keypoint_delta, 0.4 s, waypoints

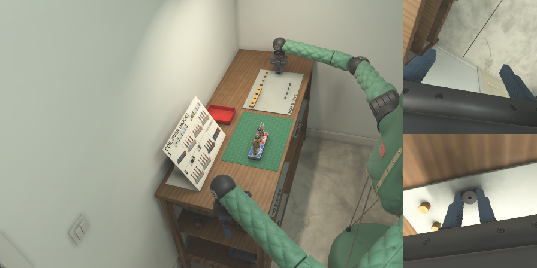R 360 1374 2051, 0 100 0, 94 0 -35, 24. L -46 1165 763, 0 100 0, -3 0 -100, 110. Base. Camera 1395, -8 67 73, 99 12 0

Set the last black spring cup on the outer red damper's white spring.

R497477489522499492478499509 L500500500500500501500500501 B500500500
